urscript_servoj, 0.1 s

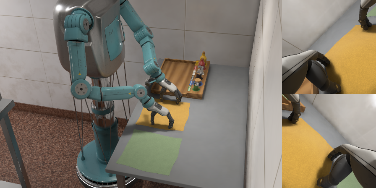R joints 11 37 -33 96 13 -52 37, 445 -267 14, 1 0 -100, 100 3 1, 72, tips 15 3 124, 21 90 126, 4 90 125. L joints 40 -3 -79 67 0 -71 80, 443 -60 14, 1 0 -100, -100 -3 -1, 73, tips 15 -3 124, 21 -91 126, 4 -90 125. Torso joints 457. Base. Camera 773 -1600 1147, -25 78 -57, 96 28 -3
servoj([0.1881, 0.6384, -0.5770, 1.6790, 0.2325, -0.9075, 0.6515]) # right
rq_move(63) # right
set_thumb([0.015, 0.003, 0.124]) # right
set_index([0.021, 0.090, 0.126]) # right
set_middle([0.004, 0.090, 0.125]) # right
servoj([0.7064, -0.0447, -1.3761, 1.1769, 0.0039, -1.2395, 1.3967]) # left
rq_move(61) # left
set_thumb([0.015, -0.003, 0.124]) # left
set_index([0.021, -0.091, 0.126]) # left
set_middle([0.004, -0.090, 0.125]) # left
set_torso([0.457])
set_base([0.000, 0.000, 0.0000])

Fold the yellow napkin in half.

servoj([0.1885, 0.6368, -0.5797, 1.6691, 0.2380, -0.9029, 0.6485]) # right
rq_move(122) # right
set_thumb([0.015, 0.016, 0.124]) # right
set_index([0.021, 0.079, 0.126]) # right
set_middle([0.004, 0.079, 0.125]) # right
servoj([0.7035, -0.0467, -1.3772, 1.1653, 0.0067, -1.2323, 1.3965]) # left
rq_move(115) # left
set_thumb([0.015, -0.014, 0.124]) # left
set_index([0.021, -0.080, 0.126]) # left
set_middle([0.004, -0.079, 0.125]) # left
set_base([0.000, 0.000, 0.0001])
